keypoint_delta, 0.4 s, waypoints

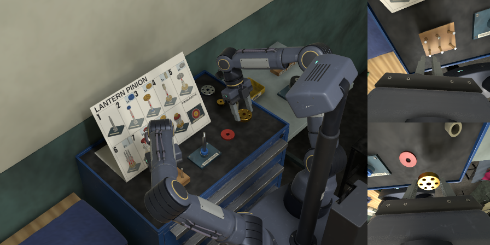R 176 1411 1404, 26 93 -27, 73 -1 68, 57. L -106 1407 1111, 1 100 0, 93 -1 37, 16. Base. Camera 1504, -2 72 69, 100 3 0

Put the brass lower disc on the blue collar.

R385439405510500507494500495 B500500500
